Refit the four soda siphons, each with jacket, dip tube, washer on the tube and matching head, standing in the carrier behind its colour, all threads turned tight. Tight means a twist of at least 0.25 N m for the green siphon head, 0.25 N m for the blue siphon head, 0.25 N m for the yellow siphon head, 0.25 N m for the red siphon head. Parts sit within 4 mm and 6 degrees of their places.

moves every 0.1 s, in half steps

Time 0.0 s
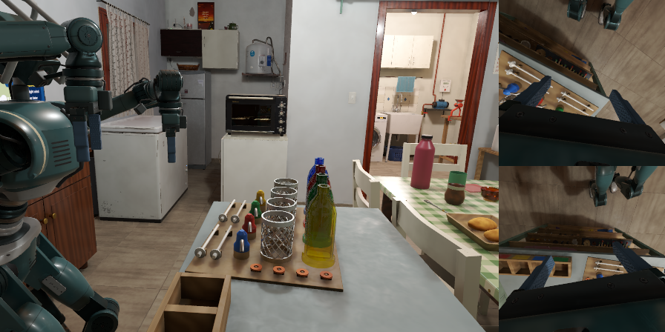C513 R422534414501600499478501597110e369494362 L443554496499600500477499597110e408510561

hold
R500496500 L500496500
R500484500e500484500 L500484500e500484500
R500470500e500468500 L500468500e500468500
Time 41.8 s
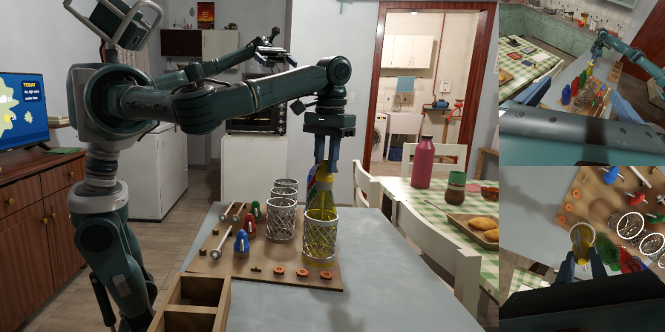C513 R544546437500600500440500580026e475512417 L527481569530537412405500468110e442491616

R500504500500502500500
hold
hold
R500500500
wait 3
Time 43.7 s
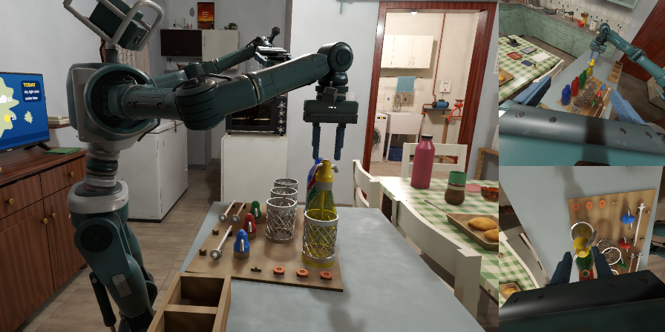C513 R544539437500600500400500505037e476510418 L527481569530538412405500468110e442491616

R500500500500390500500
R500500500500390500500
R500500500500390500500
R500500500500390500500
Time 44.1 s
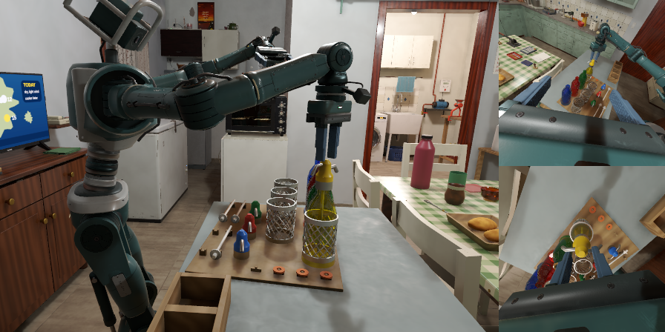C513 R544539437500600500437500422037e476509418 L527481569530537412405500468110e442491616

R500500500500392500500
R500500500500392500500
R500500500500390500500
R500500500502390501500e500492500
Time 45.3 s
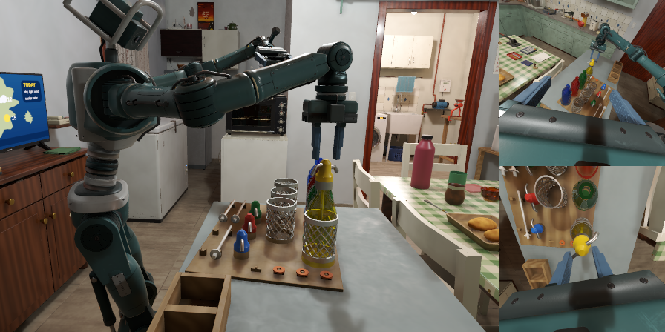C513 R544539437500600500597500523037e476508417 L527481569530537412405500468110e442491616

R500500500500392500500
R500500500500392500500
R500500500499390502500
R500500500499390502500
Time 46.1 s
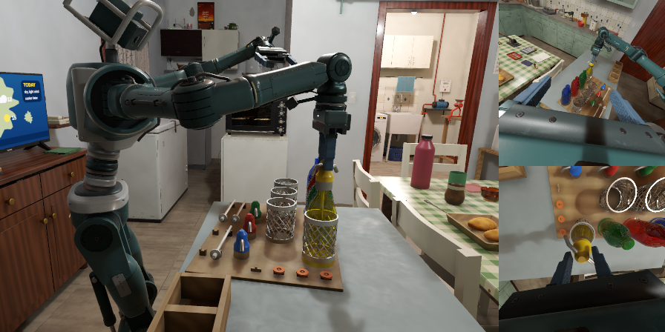C513 R544546437500600500493500600031e475509416 L527482569530537412405500468110e442491616

R500516500
hold
R500502500500504500500
R501508498500540500500
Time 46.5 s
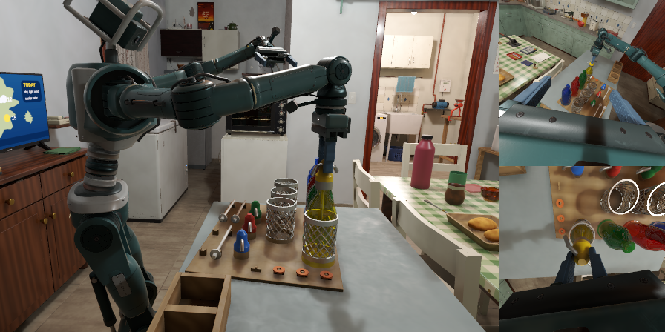C513 R544546437500600500495500600026e474509416 L527481569530537412405500468110e442491616

R501516498500586500500
R501518498500612500500
R501518498499618502500
R501518498499618502500
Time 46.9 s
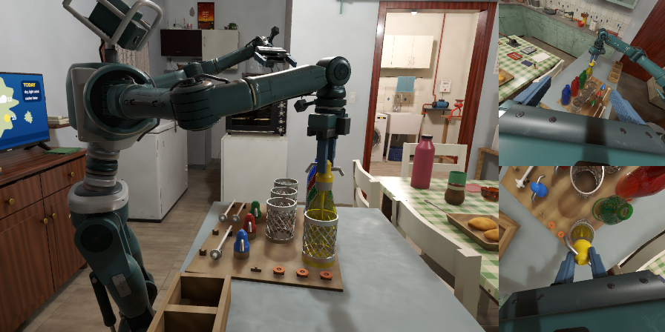C513 R544546437501600500569500572026e474510416 L527481569530537412405500468110e442491616

R499518497499618502500
R499518497501618503500
R501518498501620503500
R501518498499620502500
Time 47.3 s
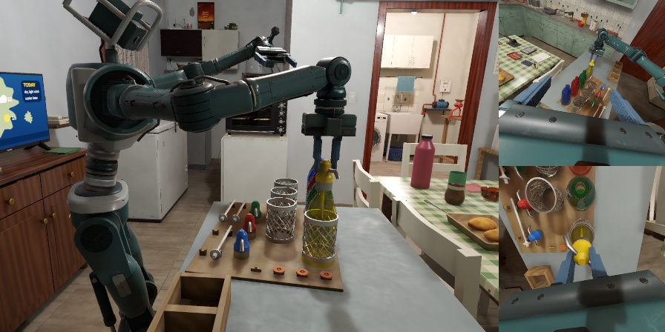C513 R544546437501600500600499492026e475511416 L527481569530537412405500468110e442491616

R501518498499618502500
R501518498499618502500e498500495
R501518498499616502500e497498496
R499518497499620502500
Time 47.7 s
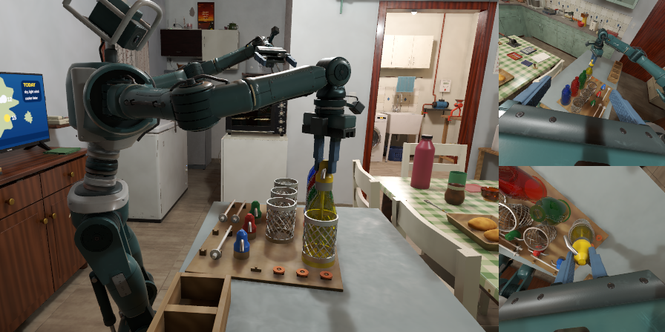C513 R544547437501600500557500418026e474510416 L527481569530537412405500468110e442491616

R501518498499620502500
R501518498499618502500
R501518498499618502500
R501518498499618502500
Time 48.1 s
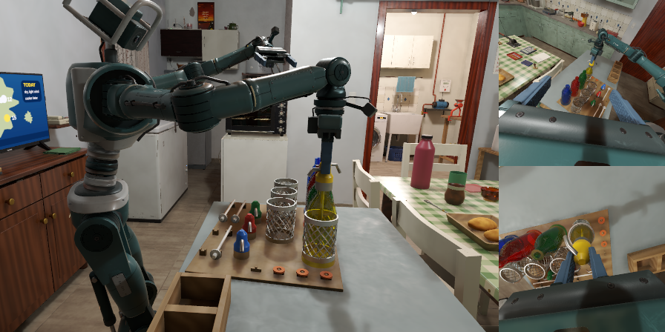C513 R544547437501600500473500404026e475511416 L527481569530537412405500468110e442491616

R501518498500618500500
R500518500500618500500
R501518498501618503500
R501518498501618503500
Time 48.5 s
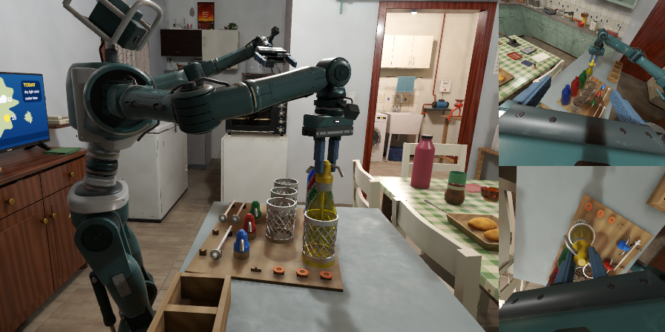C513 R544547437500600500409500459026e475512417 L527481569530537412405500468110e442491616

R500518500500618500500e496500495
R501518498500620500500
R501518498499618502500
R501512498499618502500
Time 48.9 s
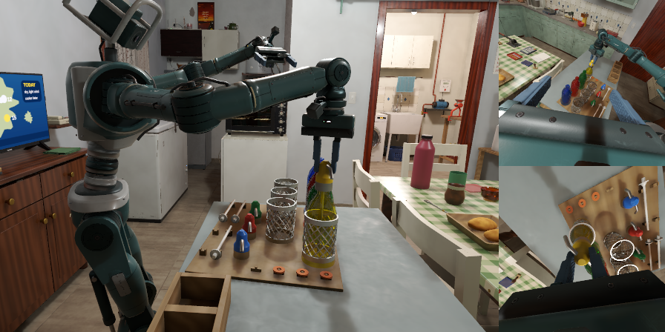C513 R544547437501600500411501545026e475511416 L527481569530537412405500468110e442490616

R501508498499614502500
R500506500499580502500
R500504500500532500500
hold
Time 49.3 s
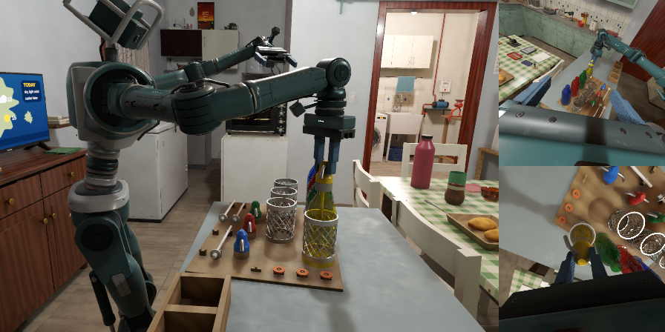C513 R544547437500600500440500580026e475512416 L527481569530537412405500468110e442490616

hold
R501504498500500500511
hold
R500504500
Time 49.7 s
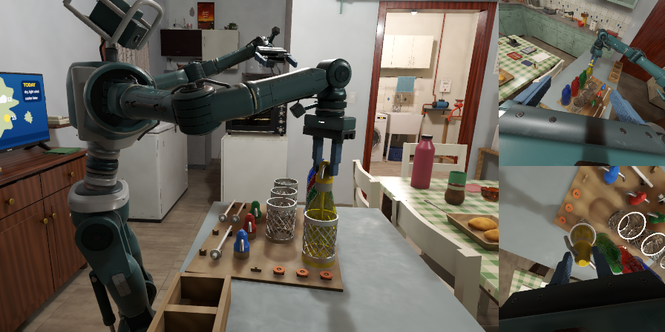C513 R544548437500600500440500580037e475512416 L527481569530538412405500468110e442490616

hold
R500488500500494500500
R500460500500476500500
R500448500500450500500
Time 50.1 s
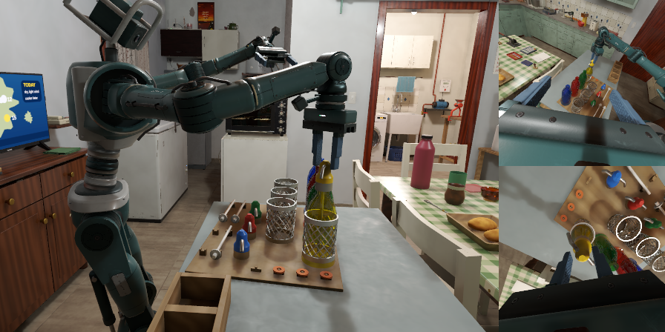C513 R544542437500600500430500572037e475511417 L527481569530538412405500468110e442490616

R500468500500418500500
R500492500500394500500
R500502500499386502500
R500500500500386500500
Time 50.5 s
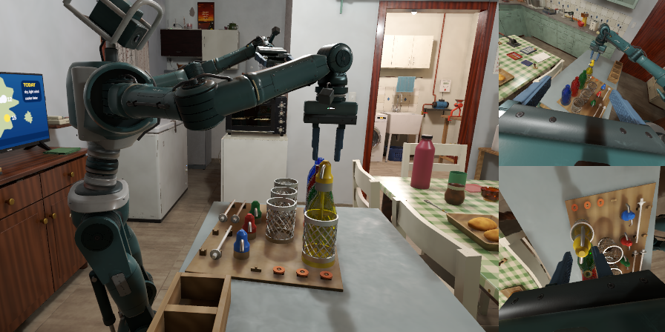C513 R544540437500600500401500512037e476510418 L527481569530538412405500468110e442490616

R500500500500386500500
R500500500500384500500e498492499 Le498500499
R500500500500386500500
R500500500500386500500
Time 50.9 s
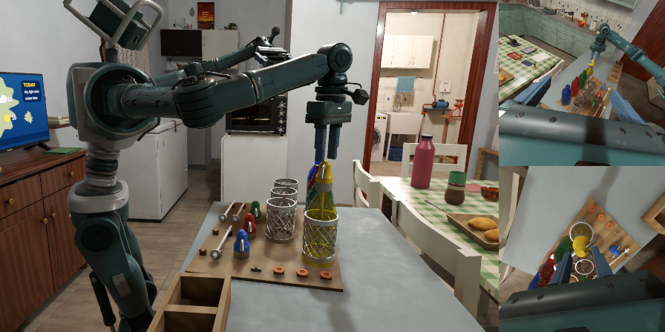C513 R544540437500600500434500425037e476509417 L527481569530537412405500468110e442490616

R500500500500384500500
R500502500500384500500
R500502500500386500500
R500500500502386501500
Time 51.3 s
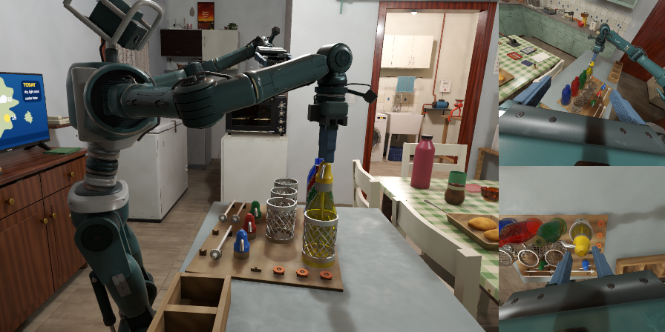C513 R544540437500600500516500401037e475509417 L527481569530537412405500468110e442490616

R500500500500386500500
R500500500500386500500
R500500500499386502500
R500500500500386500500
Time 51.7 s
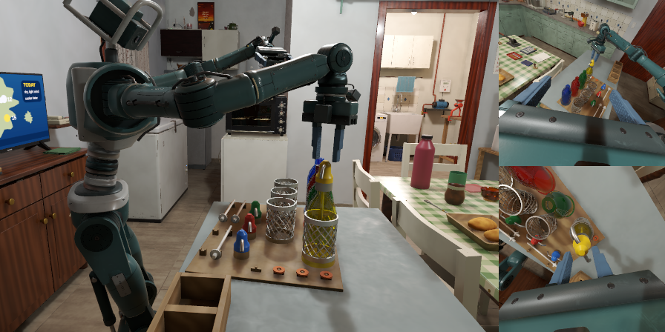C513 R544540437500600500585500448037e476509418 L527481569530537412405500468110e442490616

R500500500500384500500
R500510500500396500500
R500536500500422500500
R500550500502450501478e491506491 Le498500499
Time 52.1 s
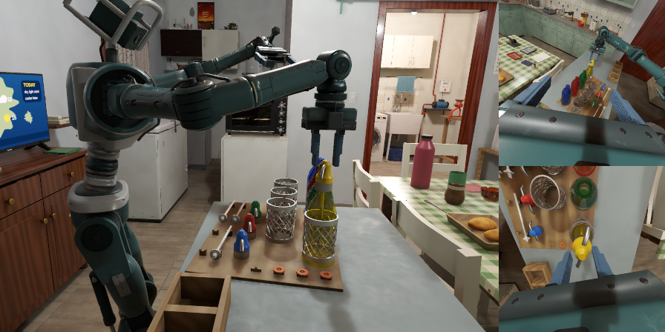C513 R544545437500600500599500513037e475510417 L527481569530537412405500468110e442490616

R500530500502478501500
R500506500
hold
R500502500500518500500
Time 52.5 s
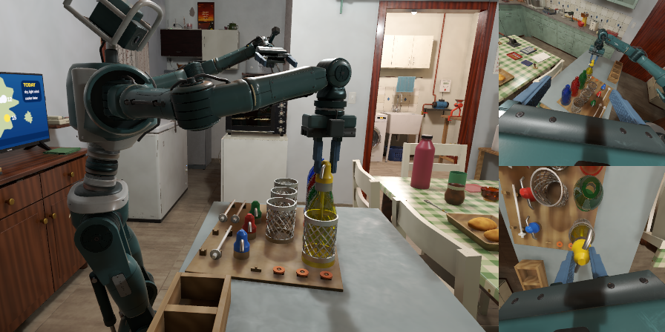C513 R544547437500600500598500517026e474510416 L527481569530537412405500468110e442490616

R500510500500562500500
R500514500499598502500
R500516500499612502500
R500516500499614502500
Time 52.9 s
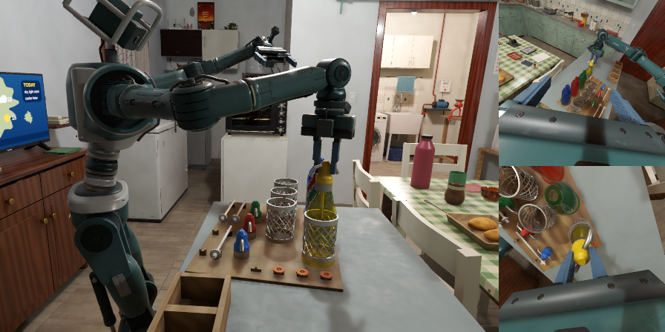C513 R544547437500600500591500458026e474510416 L527481569530537412405500468110e442490616

R500516500499614502500
R501516498499614502500
R501516498499614502500
R501516498499614502500
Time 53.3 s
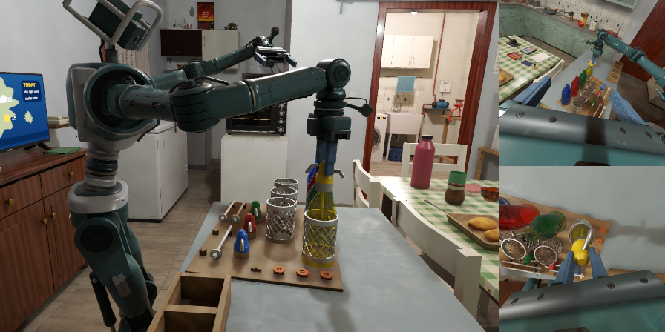C513 R544547437501600500518500402026e474511416 L527481569530537412405500468110e442490616

R501516498499614502500
R501516498499614502500
R501516498499614502500e499500497
R501516498499616502500e499498497
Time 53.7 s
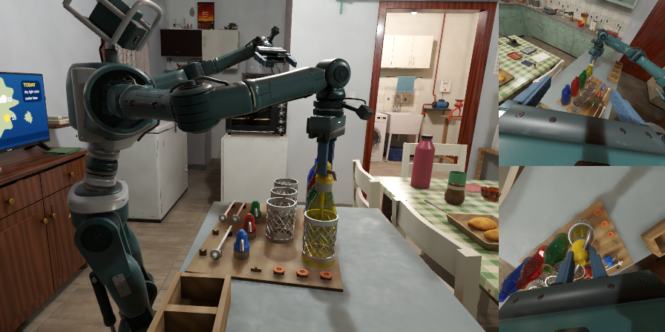C513 R544547437501600500438501422026e474511416 L527481569530537412405500468110e442490616

R501516498499616502500
R501516498499614502500
R501516498499614502500
R501516498499614502500
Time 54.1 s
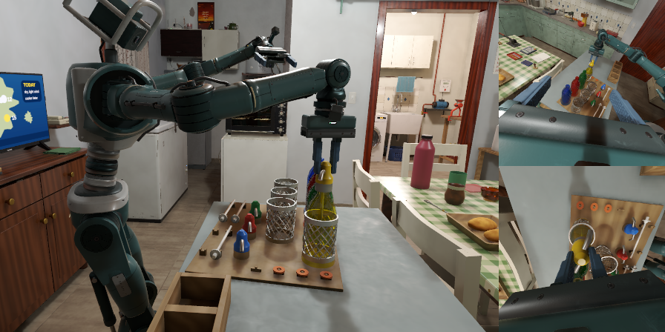C513 R544548437501600500400501495026e474511416 L527481569530537412405500468110e442490616

R499516497500614500500
R499514497500614500500
R501508498499614502500
R501504498499598502500
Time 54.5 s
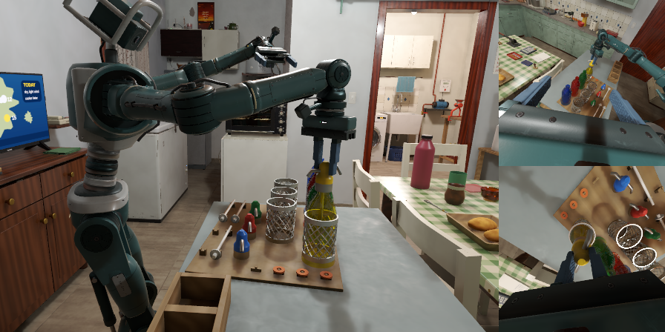C513 R544548437500600500430500571026e475512416 L527481569530537412405500468110e442490616

R499504497500552500500
hold
hold
hold
R500504500499500502510
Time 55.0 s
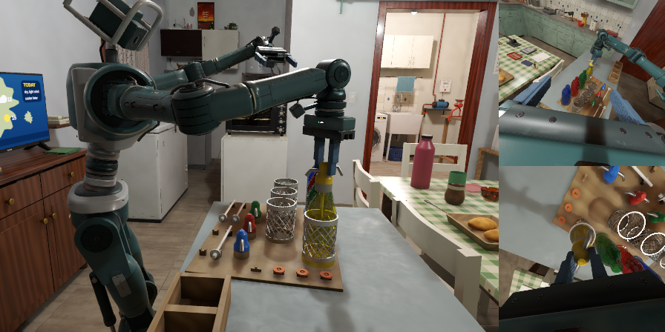C513 R544548437501600500441500580026e474512416 L527481569530537412405500468110e442490616

hold
hold
R500500500
R500488500500494500500
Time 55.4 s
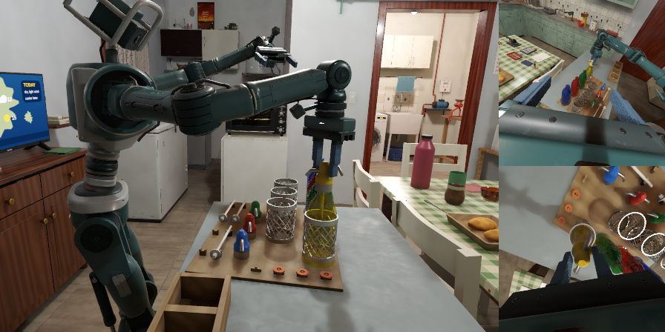C513 R544548437500600500441500580036e475512416 L527481569530537412405500468110e442490616

R500460500500476500500
R500450500500450500500
R500468500500416500500e503482504
R500492500500394500500 Le500508500
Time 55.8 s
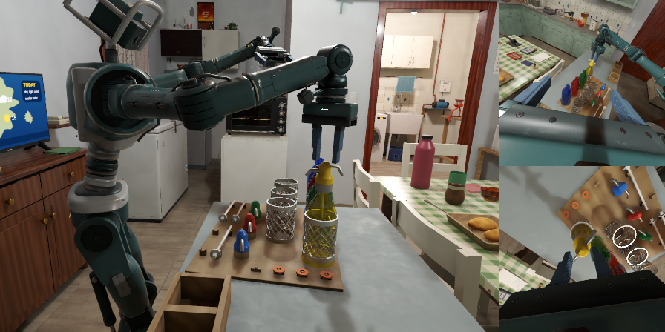C513 R544541437500600500421500561036e476509417 L527481569530537412405500468110e442490616

R501500498500386500500
R501502498502384501500
R502500501502384501500
R499500502500384500500
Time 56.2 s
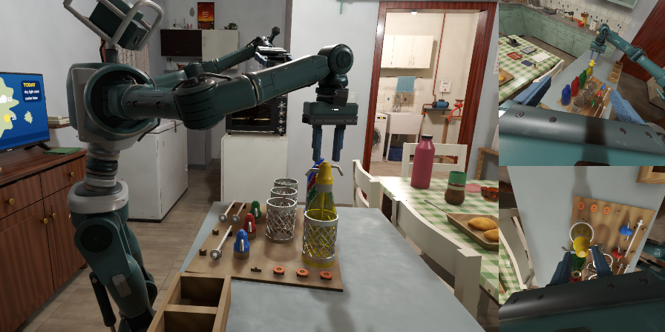C513 R544540437500600500402500480036e476509418 L528481569530537412405500468110e442491616

R500500500500384500500e498492499
R500500500500382500500
R500500500500382500500
R500500500500386500500
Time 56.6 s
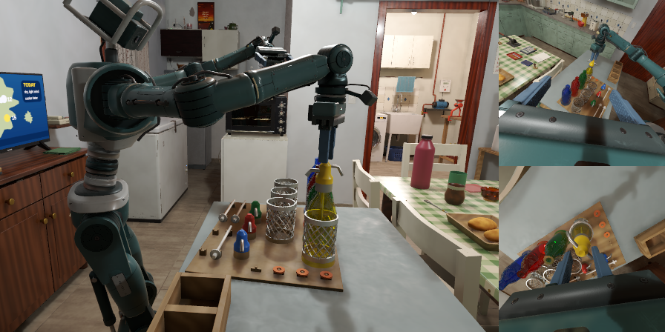C513 R544540437500600500454500411036e476508417 L527481569530537412405500468110e442491616

R500500500502384501500
R500500500502384501500
R500500500500384500500
R500500500501384498500
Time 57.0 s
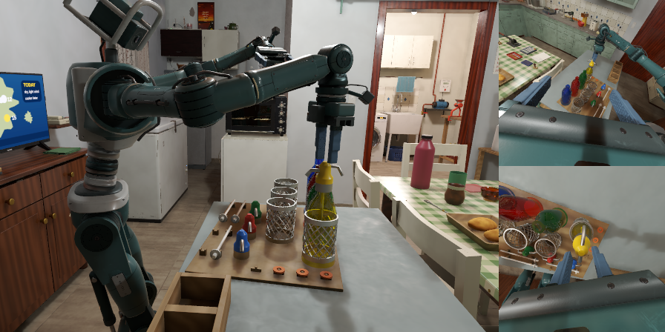C513 R544540437500600500548500413036e476508417 L527481569530538412405500468110e442491616

R500500500502384501500
R500500500500384500500
R500500500500384500500
R500500500500384500500
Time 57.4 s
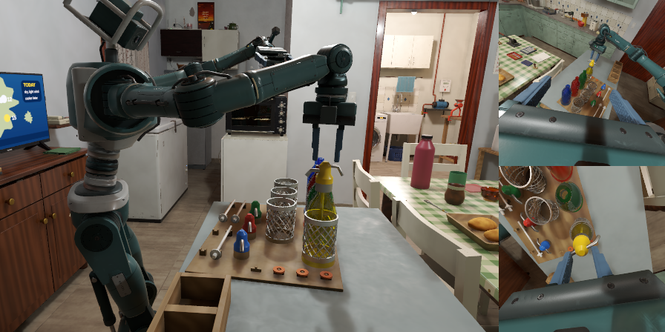C513 R544540437500600500598500482036e475508417 L527481569530537412405500468110e442491616

R500500500500384500500
R500500500500386500500e498492499
R500500500502386501500
R500510500502394501500
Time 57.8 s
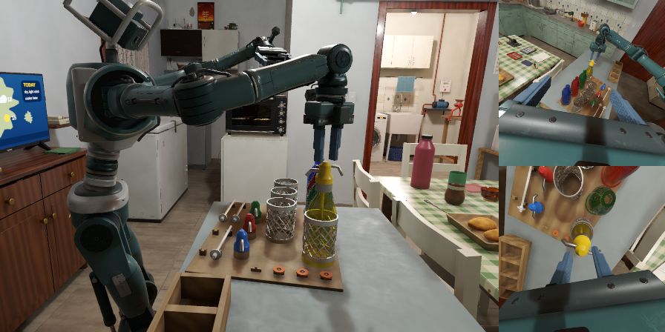C513 R544540437500600500577500564036e475507417 L527481569530537412405500468110e442491616

R500538500500420500500
R498550499500452500479
R498530499500478500500
R500508500
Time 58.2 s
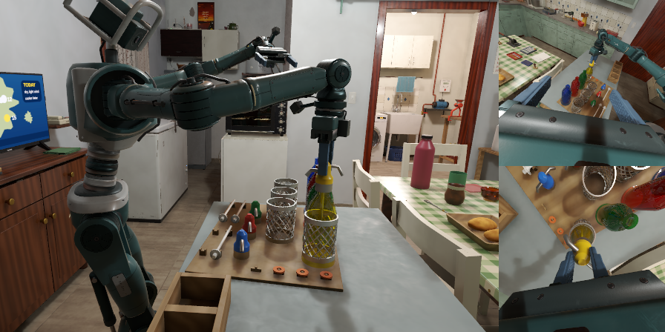C513 R544547437500600500545500589029e474510416 L527481569530538412405500468110e442491616

hold
R501504498500518500500
R501512498500562500500
R500518500500598500500
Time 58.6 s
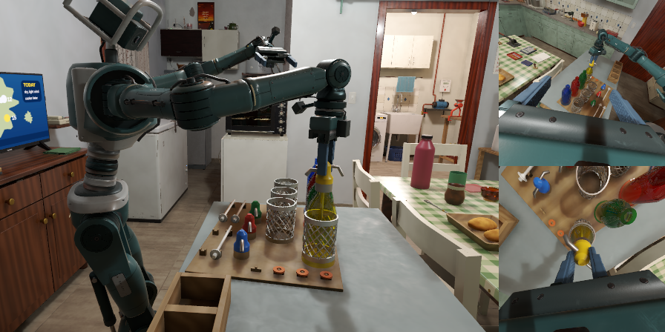C513 R544548437500600500562500579026e474510416 L527481569530537412405500468110e442491616

R501520498500612500500
R501520498499614502500
R501520498499612502500
R501520498499612502500
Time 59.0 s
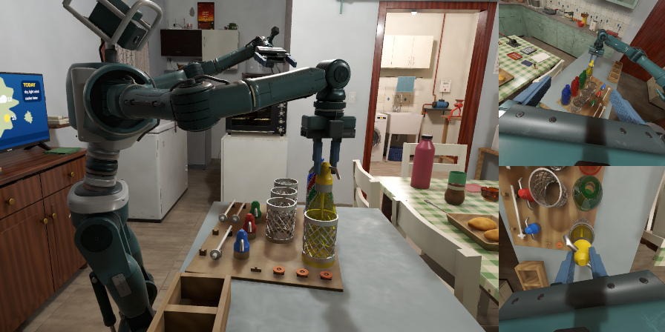C513 R544548437501600500599499517026e474510416 L527481569530537412405500468110e442491616

R501520498499614502500e498502495
R499520497500614500500e496500495
R499520497500614500500e496504495
R501520498499614502500e499506497
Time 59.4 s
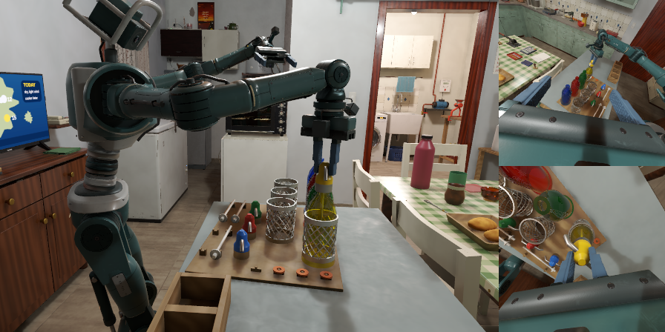C513 R544548437501600500571499430026e474510416 L527481569530537412405500468110e442491616

R501520498501614503500e498506499
R499520497501612503500e499504497
R498520499501612503500e498504499
R498520499501604503500e498504499
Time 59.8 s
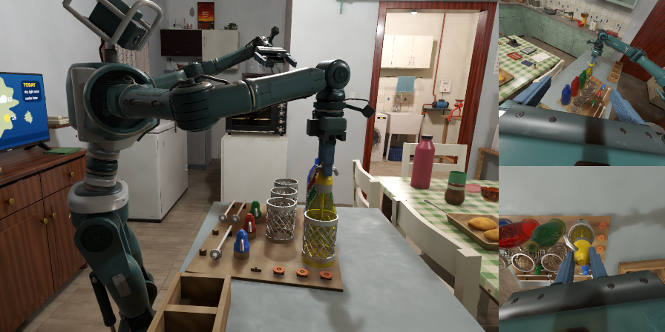C513 R544548437501600500495500400026e474510416 L527481569530537412405500468110e442491616

R500522500501580503500
R500522500501558503500
R500522500501550503500
R500522500501550503500
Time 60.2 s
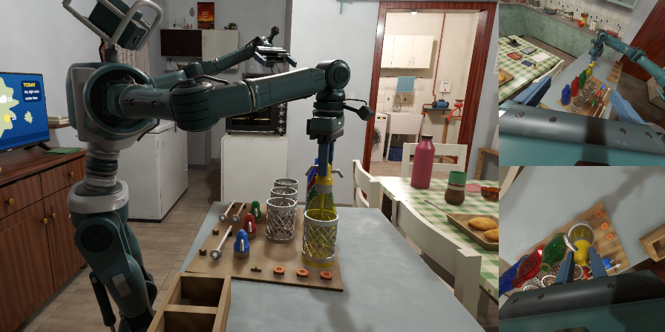C513 R544548437501600500448500415026e474511416 L527481569530537412405500468110e442491616

R500522500501550503500
R500522500501550503500
R501522498501550503500
R501522498499546502500
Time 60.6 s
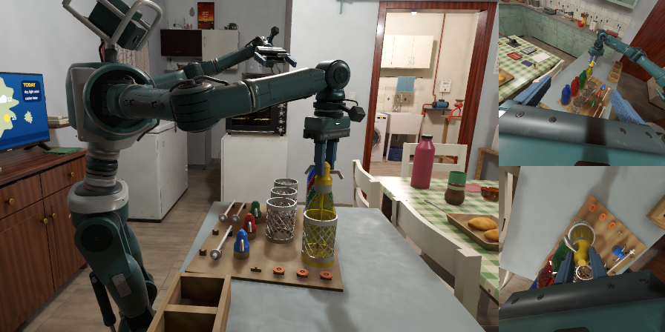C513 R544548438501600500421501438027e474511416 L527481569530537412405500468110e442491616

R502522496499534502500
R502522496499524502500
R502522496499520502500
R504504497500494500500
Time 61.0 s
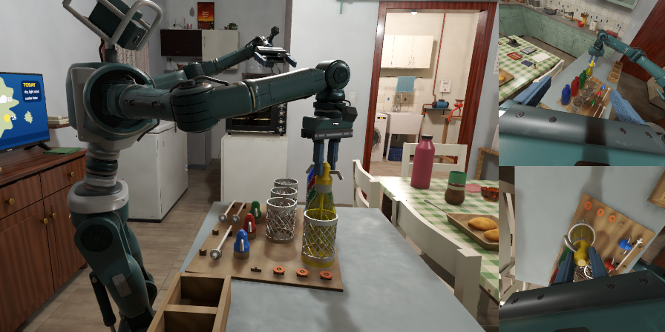C513 R544548438501600500412501453027e474511416 L527481569530537412405500468110e442491616

hold
hold
hold
hold
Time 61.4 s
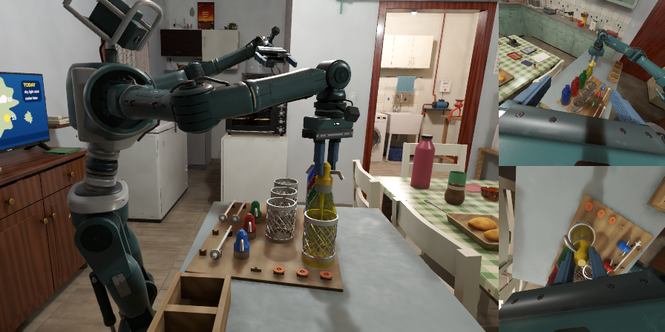C513 R544548437501600500414501449026e474511416 L527481569530537412405500468110e442491616

R500504500500496500500
R500504500499492502510
R500504500499494502509
R500504500
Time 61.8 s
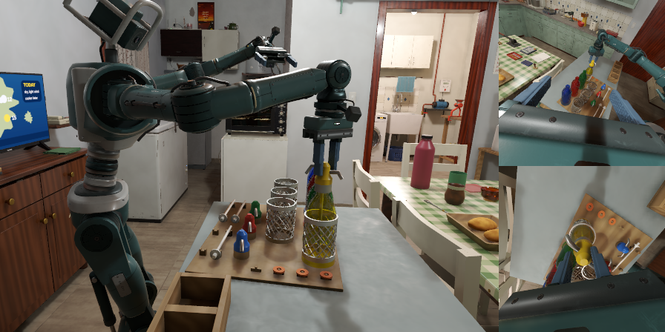C513 R544548437500600500416500446035e474511416 L527481569530537412405500468110e442491616

hold
R499504497500498500500
R499504497493492496500
R500504496485484490500
